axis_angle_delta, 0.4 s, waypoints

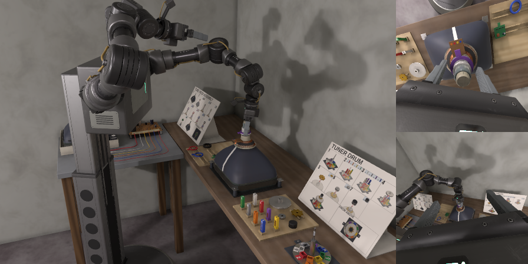R 385 -124 1495, 61 74 -29, 78 -61 8, 110. L 578 236 1015, -14 0 -99, -1 100 0, 68. Base. Camera 599 -1378 1650, -15 92 -37, 99 15 -1

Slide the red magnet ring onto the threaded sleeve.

right position: 0.0 0.0 0.0
left position: -0.6 0.6 5.5; rotation: -0.28 -0.96 -0.01 0.3
base: 0.0 0.0 0.0
